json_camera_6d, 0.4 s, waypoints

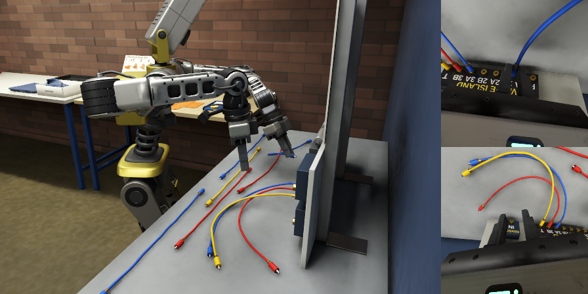R 61 40 873, 16 92 36, 1 -37 93, 28. L 242 21 1204, 43 90 6, 56 -32 77, 12. Base. Camera 569, -1 -93 -37
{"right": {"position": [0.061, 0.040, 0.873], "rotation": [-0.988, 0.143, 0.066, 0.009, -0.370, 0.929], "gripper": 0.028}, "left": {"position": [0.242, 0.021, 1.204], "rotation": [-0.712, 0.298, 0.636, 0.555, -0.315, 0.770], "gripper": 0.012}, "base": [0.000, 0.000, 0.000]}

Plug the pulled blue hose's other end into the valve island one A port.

{"right": {"position": [0.060, 0.041, 0.873], "rotation": [-0.988, 0.142, 0.066, 0.009, -0.369, 0.929], "gripper": 0.028}, "left": {"position": [0.278, 0.047, 1.214], "rotation": [-0.781, 0.346, 0.520, 0.411, -0.342, 0.845], "gripper": 0.000}, "base": [0.000, 0.000, 0.000]}
